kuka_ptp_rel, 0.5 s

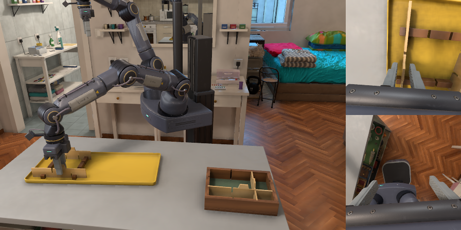R joints -23 19 11 56 -22 115 25, 420 -149 464, 0 0 -100, 0 -100 0, 110. L joints 19 62 -7 38 -13 73 -43, 625 449 42, 0 0 -100, -41 -91 0, 24. Torso joints 529. Base. Camera 551 1450 634, -32 -86 -38, -93 36 -2

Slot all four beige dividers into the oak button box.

L: PTP_REL {A1 0.00, A2 -0.04, A3 0.01, A4 -0.03, A5 0.02, A6 0.12, A7 -0.01}
L: GRIP(0.2)
